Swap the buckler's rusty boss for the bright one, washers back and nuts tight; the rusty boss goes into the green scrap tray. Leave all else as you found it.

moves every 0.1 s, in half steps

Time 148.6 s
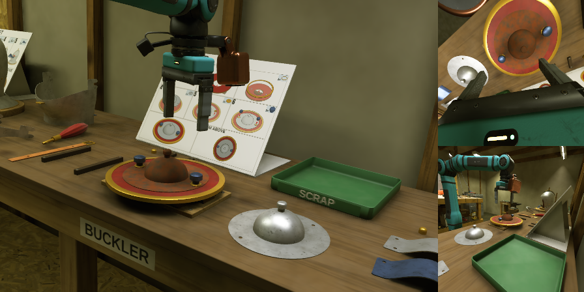C516 R487548446500600500438500579110

R500498498500500500493
R501500496500514500500
R503504494500538500486
R509508491500572500500
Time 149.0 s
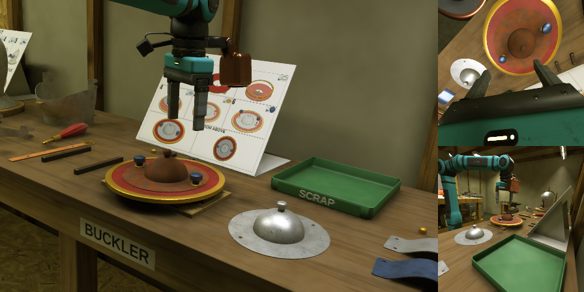C516 R487548446500600500447500585090

R512514488500602500487
R516518486500626500500
R516520484500638500487
R516520484500642500500
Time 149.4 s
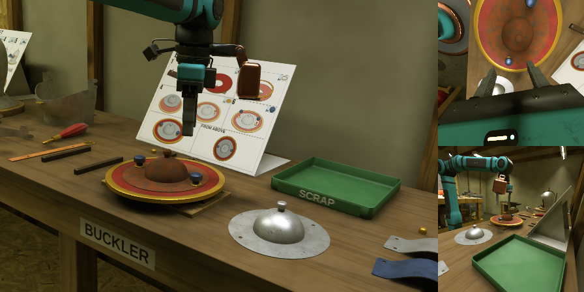C516 R490551444500600500511500599064

R516522484500644500487
R518526483500644500500
R518528485500644500487
R518532485500644500500
